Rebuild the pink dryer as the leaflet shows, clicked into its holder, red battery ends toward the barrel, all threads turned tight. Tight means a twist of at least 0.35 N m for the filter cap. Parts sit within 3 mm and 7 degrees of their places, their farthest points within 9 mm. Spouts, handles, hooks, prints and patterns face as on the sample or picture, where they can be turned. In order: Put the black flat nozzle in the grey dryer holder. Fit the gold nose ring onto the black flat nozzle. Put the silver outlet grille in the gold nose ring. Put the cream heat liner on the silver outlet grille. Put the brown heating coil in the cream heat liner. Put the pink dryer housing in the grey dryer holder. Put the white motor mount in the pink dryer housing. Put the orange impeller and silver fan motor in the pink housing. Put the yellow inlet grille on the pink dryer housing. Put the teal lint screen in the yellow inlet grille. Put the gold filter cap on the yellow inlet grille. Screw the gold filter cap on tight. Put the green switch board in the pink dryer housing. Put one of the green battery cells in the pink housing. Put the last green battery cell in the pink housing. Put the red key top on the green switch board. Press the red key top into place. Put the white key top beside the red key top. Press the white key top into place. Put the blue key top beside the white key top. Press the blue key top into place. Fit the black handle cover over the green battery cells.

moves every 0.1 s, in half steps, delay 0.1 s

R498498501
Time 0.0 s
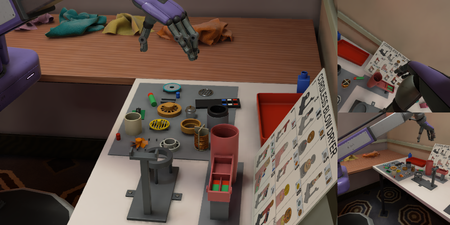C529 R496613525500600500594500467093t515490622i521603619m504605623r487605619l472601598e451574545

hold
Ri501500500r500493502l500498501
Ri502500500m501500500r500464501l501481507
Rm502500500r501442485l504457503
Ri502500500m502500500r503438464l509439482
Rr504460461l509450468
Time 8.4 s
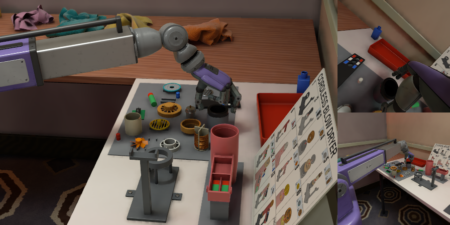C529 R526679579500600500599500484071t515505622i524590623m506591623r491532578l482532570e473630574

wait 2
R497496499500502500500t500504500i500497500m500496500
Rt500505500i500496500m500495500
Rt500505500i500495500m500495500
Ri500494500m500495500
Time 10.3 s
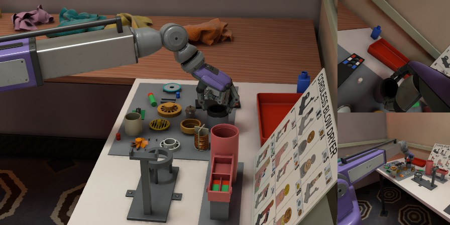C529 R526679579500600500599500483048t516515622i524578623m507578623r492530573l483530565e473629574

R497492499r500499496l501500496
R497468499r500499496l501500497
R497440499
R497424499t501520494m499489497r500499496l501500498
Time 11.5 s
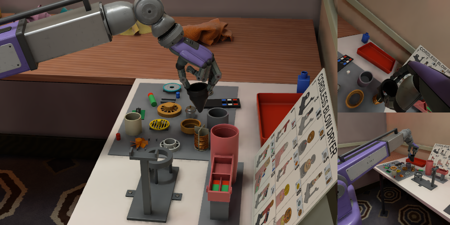C529 R509651557500600505599500484042t515519622i524575623m507575623r492529564l483530556e456607553

R433486405506500501500
R433494405506500501500
R434502407504500499500
R435512411504500499500
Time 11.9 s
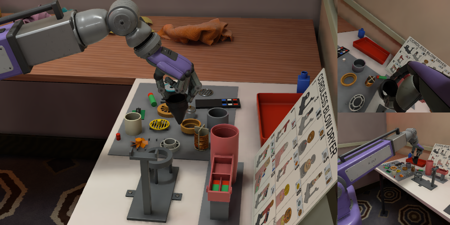C529 R496650539501600509599501484042t515519622i524575623m507575623r492529564l483530556e443607536

R440522420504500499500
R453532435
R467538453503500501500
R482538473
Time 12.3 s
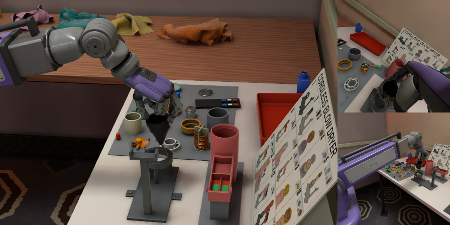C529 R487655527501599512599501484042t515519622i524575623m507575623r492529564l483530556e435611526

R491530487
R495516496
hold
hold
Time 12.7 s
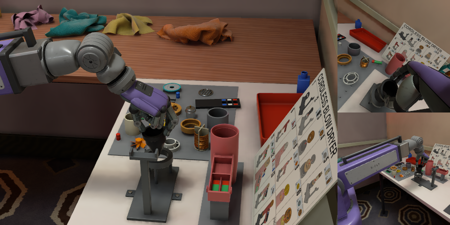C529 R486661524501599512599501484042t515519622i524575623m507575623r492529564l483530556e433616523

hold
R499498498500502500500
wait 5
R498500501
hold
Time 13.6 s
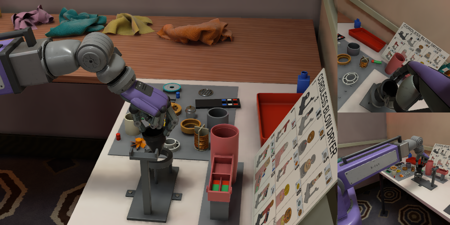C529 R486661524501599512599501483042t515519622i524575623m507575623r492529564l483530556e433616523

hold
hold
R501498497504498507500
R507500493514496517500
R511502491517496522500t503522494m499491498
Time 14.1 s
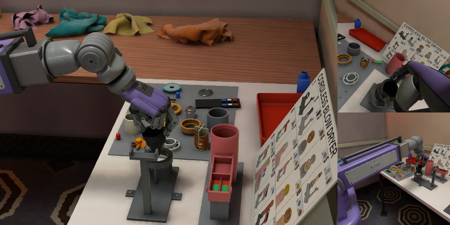C529 R486661524498599514599505484042t515519622i524575623m507575623r492529564l483530556e436615521

R507506493
R501508497
R497508495501500502500t503527492i499485498m500486497
R497506492
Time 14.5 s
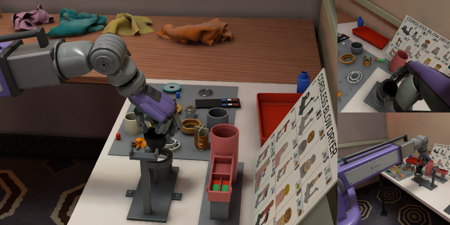C529 R487662524489597520598514486041t516519622i524575623m506575623r492529564l483530556e440615518

R497506495
R496506498
R497504499
Rt501527492m500488497
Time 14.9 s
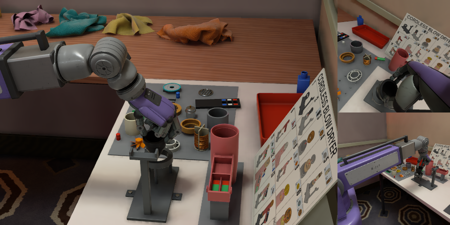C529 R487664523489597521598514486041t517518622i524574623m506573623r492529564l483530556e440616518

hold
hold
R499504503496500501500
R499508506491500501500
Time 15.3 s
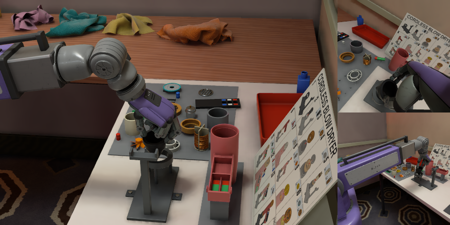C529 R487664523489597521598514486041t516518622i524574623m507574623r492529564l483530556e440616518

R499512510487500502500
R502518513484500501500
R502522513487500502500t506527492i498488498
R502528513491500501500t506527492i498487497m499486495
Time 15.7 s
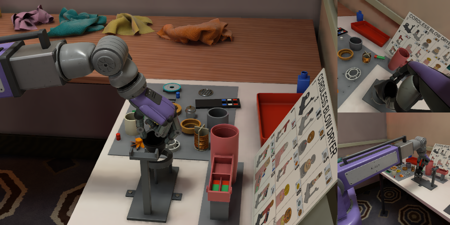C529 R487665523488598513598514484041t511518622i524573623m506574623r492529564l483530556e441617522

R500534512
R499538510
R498536508
R501534509
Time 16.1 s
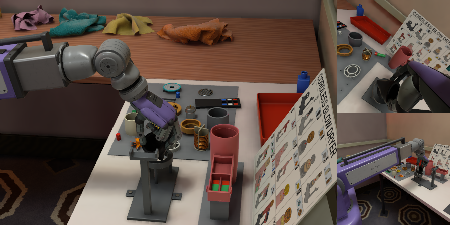C529 R487669524487599509598514484039t503516621i523570622m506571622r492529564l483530556e441620524

hold
R503516512
Rt504507499i500495500m500496500
Rm500497501
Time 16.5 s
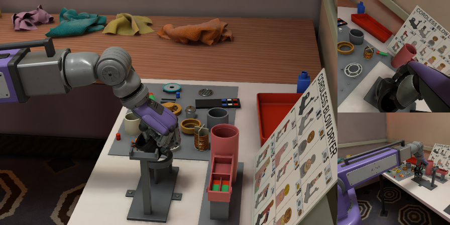C529 R487674526487599509598514484004t516542615i522561620m505561619r492529564l483530556e441623525

Ri500496500m500497501
Rt500504499i500495499m500496500
Rt500506498i499494499m500495499
R498498497t501507498m500495499
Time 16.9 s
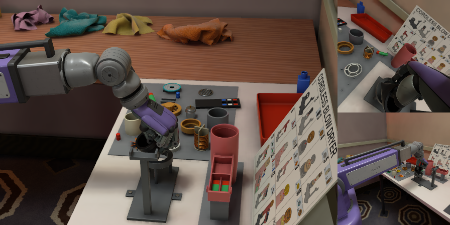C529 R487674525487599509598514484000t517542617i523558621m505558620r492529564l483530556e441624525

Rt501507498i499494499m500495499
Rt501508497i499493498m500495499
Rt501508497
Rt501510496i499492497m500494498
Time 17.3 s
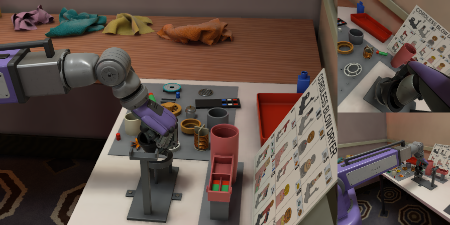C529 R487674525487599509598514484000t516544617i523557622m506555620r492529564l483530556e441624525

hold
Rt500505498i500496499m500497499r500500499
Rt500499500i499500500m500500499r500499500
Ri499500500m500501500r499500500
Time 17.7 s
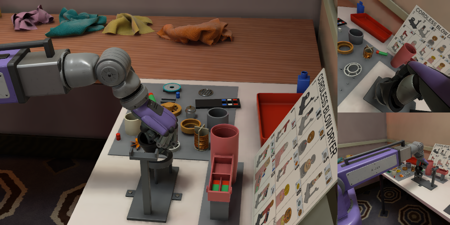C529 R487674525487599509598514484000t516544617i523557622m506555621r492528564l483530556e441624525

Rt500499500i500501500r500501500
Rt500499500m500501500r500501500
Ri500501500m500502500
Rt500494500i500505500m500506500l500500501
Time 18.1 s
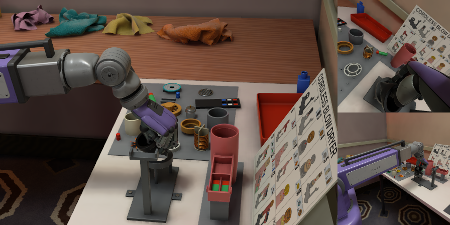C529 R487674525487599509598514484001t516542618i523559622m506557621r492529565l483531556e441624525

Rt499485503i500511501m500512501r500500505l499500505
Rt499482503i501515501m500515501r500499506l500499507
Rt499482503i501516501m500515501r499501509l500501509
Rt499484502i501514500m500514501l500501505
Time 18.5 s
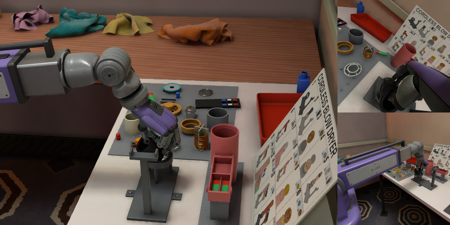C529 R487674525487599509598514484028t515527620i523571623m506570622r492528570l483530561e441624525

Rt500486501i500513500m500513501r499502505l500501504
Rt500490501
Rt500494500i500504500r500501502l500501502
Rr500501502l500501502
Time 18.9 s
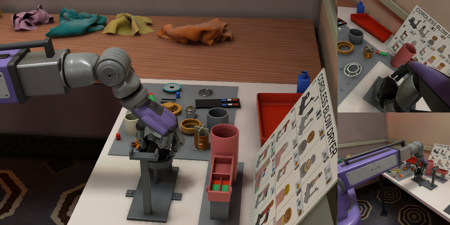C529 R487674525487599509598514484057t515513622i524585623m506584623r491530576l483531566e441624525

Rl500501502
Rt500499500l500501504
hold
hold
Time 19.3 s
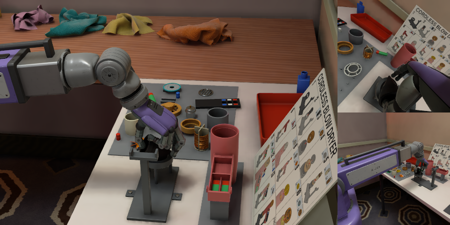C529 R487674525487599509598514484060t515510622i524586623m506585623r491531578l482532570e441624525

hold
R497496499498500497500
R493492500493500490500
R489488502489500483500
R489488505487500480500
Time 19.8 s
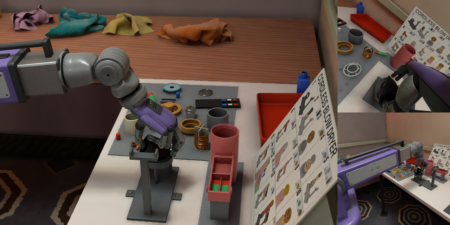C529 R487673525490599507598511484061t515510622i524586623m506585623r491531579l482532570e439624525

R491490504489500483500
hold
hold
hold
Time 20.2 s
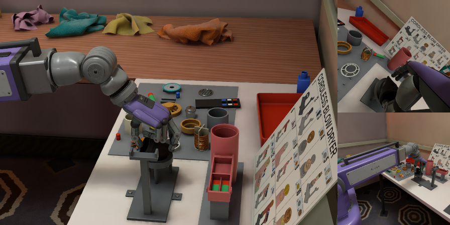C529 R486672526500600500599500483061t515510622i524586623m506585623r491531579l482532570e433625529

Rt500501500i500498500m500498500
Rt500505500i500495500m500495500
Rt500508500i500491500m500491500
Rt500511500i500490500m500495500
Rt500508500i500495500m500494500
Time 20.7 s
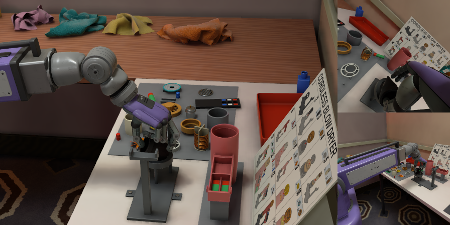C529 R486672525500600500599500483046t515517622i524578623m506578623r491531579l482532570e433625529

Rt500502500i500499500m500498500
Rt501504499i499495500m500493499r500499498l500500499
Rt500494500i500498500m500498500r500500499l500500501
Rt500497500i500498500l500500501
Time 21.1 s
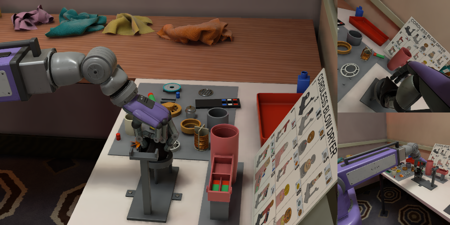C529 R486672525500600500599500483037t515521622i523574623m506574623r491531578l482532570e433625529

Rt500500501
Rt501514497i500493499m500494498r500499498l500500499
Rt502521495i499489498m500490497r500499496l501499496
R497498499500502500500t499500500i500501500m500501500r500500499l500500501
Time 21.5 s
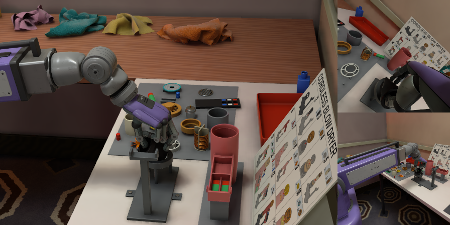C529 R486672525500600500599500483031t516525621i524571623m506571622r491531578l482532570e433625529

Rt499492502r500500501l500501502
R497500499500500500500t499488503i500506501
R499504498t500495501i500502500
R502508499
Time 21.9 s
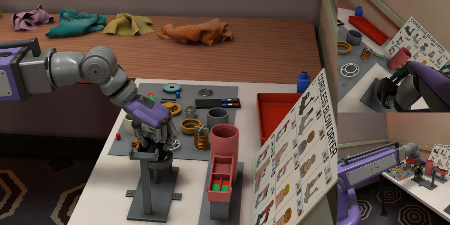C529 R486672526500600500599500483037t515522622i524574623m506573623r491531578l482532570e433625529

R502512499i500499500
R499516498
R499516498
R499516498i500499500
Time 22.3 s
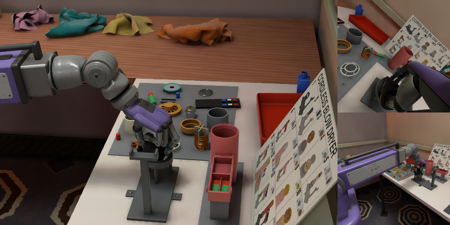C529 R486675525500600500599500483036t515523622i524574623m506573623r491531578l482532570e433627529

R499512498
R497508499t500497501
R497490499t500496501
R497472499t500495502i500498500
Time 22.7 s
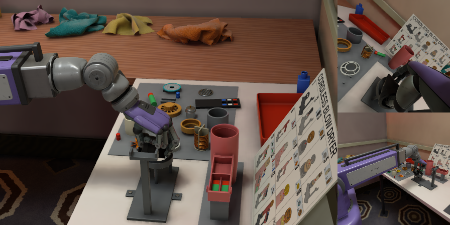C529 R486675525500600500599500483035t515524621i524575623m506573623r491531578l482532570e433628529

R497472499
R499484498t500499500i500499500
Rt500501500
R499498498t500502499i500501500
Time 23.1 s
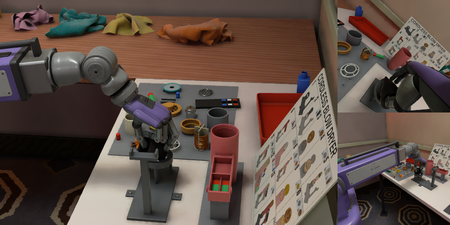C529 R486672526500600500599500483038t515520622i524573623m506573623r491531578l482532570e433625529

hold
R499500498
R499506498
R499510498
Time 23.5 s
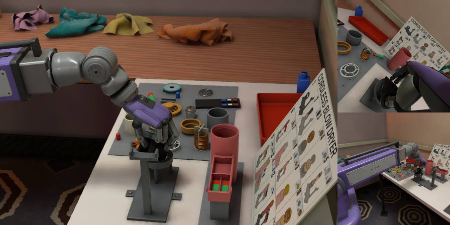C529 R486672525500600500599500483037t515522622i524574623m506573623r491531578l482532570e433625529

R497510499
R497510499
R497510499
R499512498
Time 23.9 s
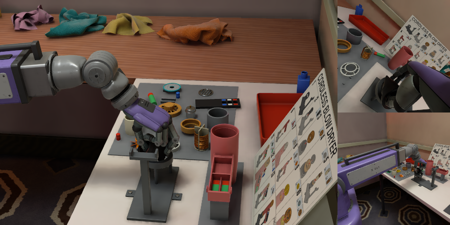C529 R486674525500600500599500483037t515522622i524574623m506573623r491531578l482532570e433627529

R499512498i500499500
R497514499t500498501
R497516499t500495502
R497516499t500493502i500498499
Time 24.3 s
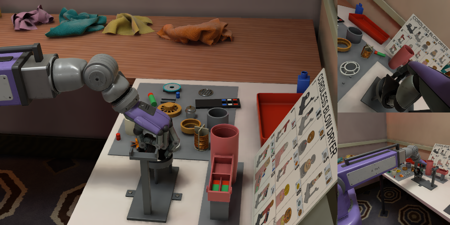C529 R486676525500600500599500483032t515528620i524575623m506573623r491531578l482532570e433628529

R497520499t499491502i500497499
R496524501t499489503r500501501
R496524501t499487503m501501501
R496524501t499486503i500497500
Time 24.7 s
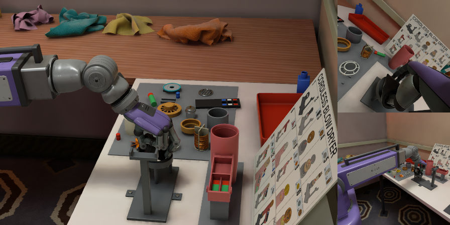C529 R486676525501600500599499483030t515529620i524575623m506573622r491531577l481532570e433629529

Rt499484503
Rt499482503
Rt499481503m500502502
R496516501t498479503r499501502
R496488501t498478503i500497500r499501503
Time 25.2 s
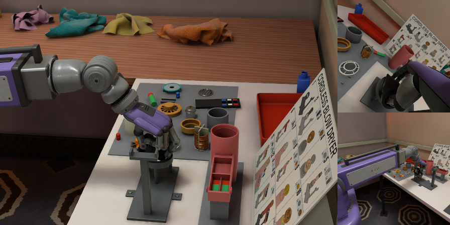C529 R487676525502600500598498483030t516528620i524574623m507572622r492531577l481532570e433629529

R496466501t498477503m500503502
R496466501t499479503m500501501r500500501
R496482501t500495500m500499499r501499499
Rt501510499i500502500
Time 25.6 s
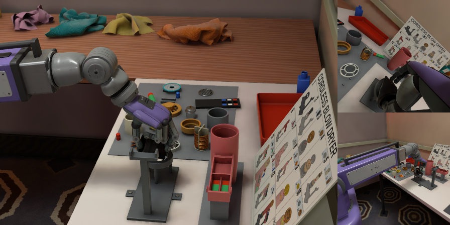C529 R486672525500600500599500483052t514506624i524571623m507575624r491532580l482533571e433625529

Rt501514498
Rt501512499r500500499
hold
hold
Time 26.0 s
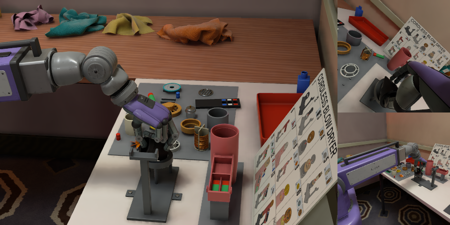C529 R486672526500600500599500483039t515520622i524573623m507573623r492531579l482533571e433625529

hold
hold
hold
Rt500499500i500501500m500501500
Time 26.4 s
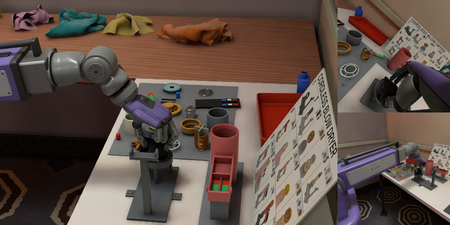C529 R486672525500600500599500483037t515521622i524573623m507573623r491532579l482533571e433625529

R497496495t500496500i500505500m500505500
R496494493t500492500i500508500m500508500
R495492492t500490500i500510500m500510500
R493492493t500488500i500511500m500511500
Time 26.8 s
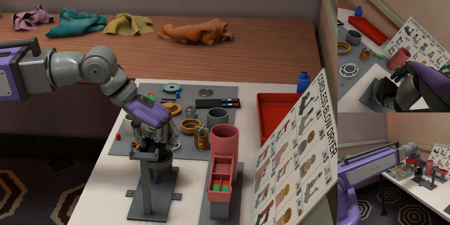C529 R486671525500600500599500483048t515516622i524579623m507579623r491532579l482533571e433624529

R491490494t500489500i500509500m500510500
R490490495i500507500
R490486495
R491482497
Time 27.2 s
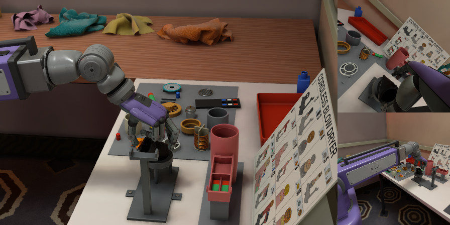C529 R484669524500600500599500483071t515504622i524591623m507590623r491532579l482533571e431623528

R492476496
R493470497
R493464497
R494460499
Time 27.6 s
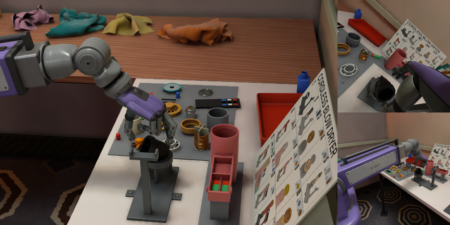C529 R483664523500600500599500483072t515504622i524591623m507591623r491532579l482533571e430618527

R497472499
hold
hold
hold
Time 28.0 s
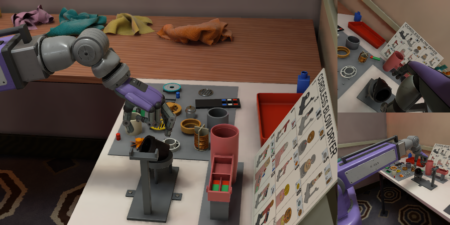C529 R483660523500600500599500483072t515504622i524591623m507591623r491532579l482533571e430615527

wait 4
R502496499496490501500
R504494499491480501500
R507492500486468500500
R506490498480460499500
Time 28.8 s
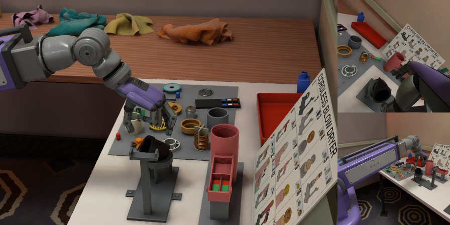C529 R483660523500600497599500489072t515504622i524591623m507591623r491532579l482533571e431615527

R504490499476448496500
R504490499472440494500
R502490499472436490500
R496490498472436487500
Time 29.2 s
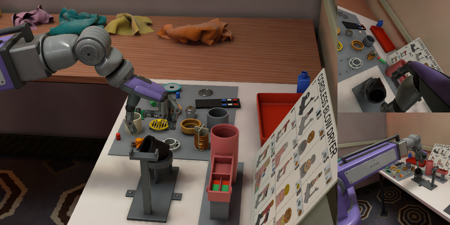C529 R485658523505598482597499523072t515504622i524591623m507591623r491532579l482533571e432614525

R492492498473434484500
R489494498476434482500
R485496495479434478500
R482498495480434477500
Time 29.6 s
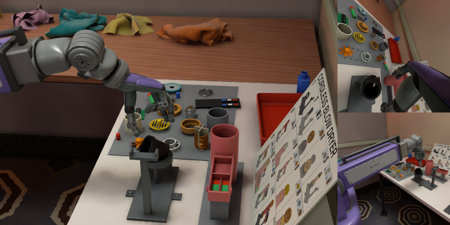C529 R485656522529591471574497567072t515504622i524591623m507591623r491532579l482533571e427616520

R480500494482432473500
R477502494486434471500
R472506494490434471500
R470510494493434471500
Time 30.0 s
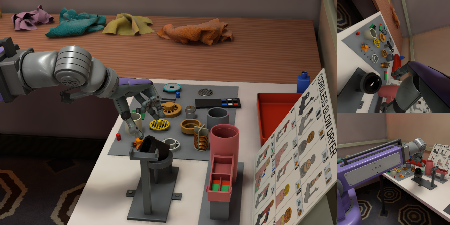C529 R482656522554582479541497591072t515504622i524591623m507591623r491532579l482533571e423619513

R468516492496434472500
R468524492499438472500
R471532493502446475500
R477540494504456481500
